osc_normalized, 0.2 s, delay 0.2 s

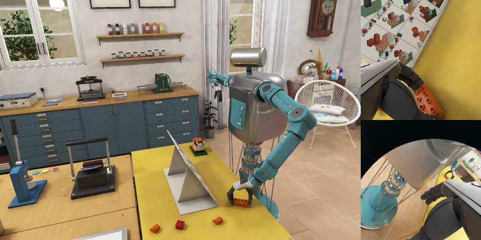R 102 -398 290, 1 0 -100, 0 100 0, 96, tips 15 -12 123, 21 106 124, 4 106 125. L 381 517 22, -1 0 -100, -85 53 0, 61, tips 15 -7 124, 21 -84 126, 4 -83 126. Base. Camera 853 1319 756, -22 -92 -33, -97 25 -5

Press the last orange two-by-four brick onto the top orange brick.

[0.000, 0.000, 0.000, 0.000, 0.000, 0.000, -1.00, 0.000, 0.000, 0.000, 0.000, 0.000, 0.000, 0.000, 0.000, 0.000, -0.004, -0.157, 0.105, 0.000, 0.001, 0.041, 0.07, 0.005, -0.075, -0.006, 0.000, 0.038, -0.006, -0.003, 0.029, -0.006, 0.000, 0.000, 0.000]
